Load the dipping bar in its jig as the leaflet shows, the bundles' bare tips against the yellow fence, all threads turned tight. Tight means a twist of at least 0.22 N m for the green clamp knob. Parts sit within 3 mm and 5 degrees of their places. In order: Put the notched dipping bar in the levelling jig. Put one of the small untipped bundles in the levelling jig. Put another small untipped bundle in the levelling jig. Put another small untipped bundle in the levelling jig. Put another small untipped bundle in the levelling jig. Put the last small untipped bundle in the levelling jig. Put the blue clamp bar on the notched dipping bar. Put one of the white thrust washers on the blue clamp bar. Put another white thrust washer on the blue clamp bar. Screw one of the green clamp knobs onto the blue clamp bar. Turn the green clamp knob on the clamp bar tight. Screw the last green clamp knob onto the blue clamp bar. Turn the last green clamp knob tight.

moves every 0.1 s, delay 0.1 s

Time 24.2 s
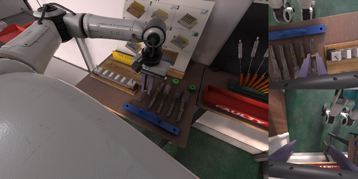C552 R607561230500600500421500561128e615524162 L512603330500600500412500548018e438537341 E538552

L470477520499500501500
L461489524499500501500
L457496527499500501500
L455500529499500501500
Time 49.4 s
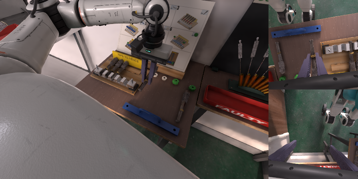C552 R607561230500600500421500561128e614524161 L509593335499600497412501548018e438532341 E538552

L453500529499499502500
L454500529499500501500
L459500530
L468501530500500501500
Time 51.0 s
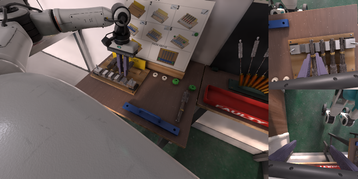C552 R607560230500600500421500561128e614523161 L484605358497600494410500544018e416536335 E538552

L501508502
L502504503
L502502502
L501501501500500500510
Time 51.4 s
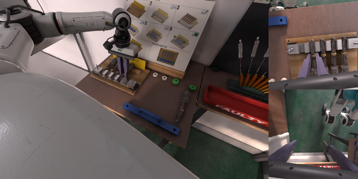C552 R607560230500600500421500561128e615523162 L484609359497600495410500543018e416537335 E538552

L501500500500500500508
hold
L500500500
hold
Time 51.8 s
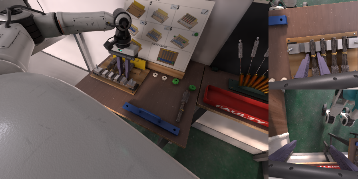C552 R607560230500600500421500561128e614523162 L485609359497600495410500543028e417538335 E538552

hold
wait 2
L500488500
L502475500
L508465497
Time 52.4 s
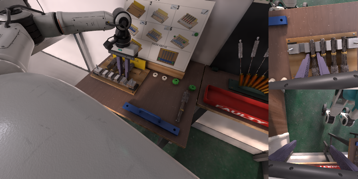C552 R607560230500600500421500561128e615523161 L484607359497600495410500543026e416537335 E538552

L515462492500501500500
L525469484
L533481476501501499500
L539491471e527492508
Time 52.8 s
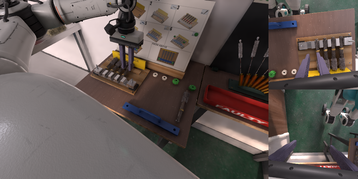C552 R607560230500600500421500561128e615523162 L491592355498600495410500544026e421533337 E538552

L542497468
L543500467
L542501466501501499503
L542500467
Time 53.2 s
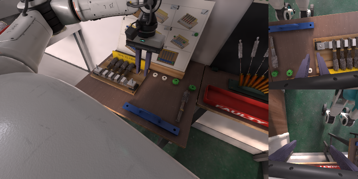C552 R607560230500600500421500561128e614523162 L509590342498600496410500544026e436531341 E538552

L543500467501501499500
L543501467
L542501467500501499500
L542501468501501498500
